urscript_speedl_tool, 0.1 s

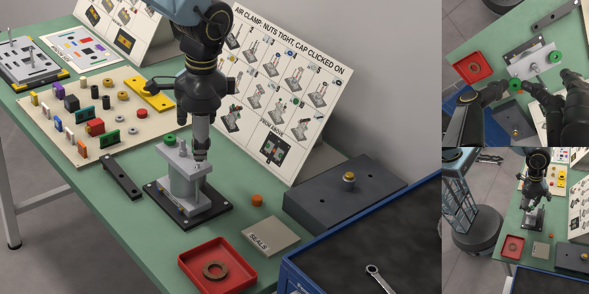R -15 791 1075, -1 100 0, -8 0 100, 22, tips 0 -25 175, 30 96 176, 0 20 177, -30 99 175. Base. Camera 981, 2 60 80, 100 -4 0

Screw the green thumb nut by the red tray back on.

speedl(in_tool([-0.005, 0.006, 0.013, -0.04, -0.06, -0.07]), a=5)
rq_move(244)
set_thumb([0.000, 0.000, 0.000])
set_index([0.000, 0.000, 0.000])
set_middle([0.000, 0.000, 0.000])
set_ring([0.000, 0.000, 0.000])
set_base([0.000, 0.000, 0.00])
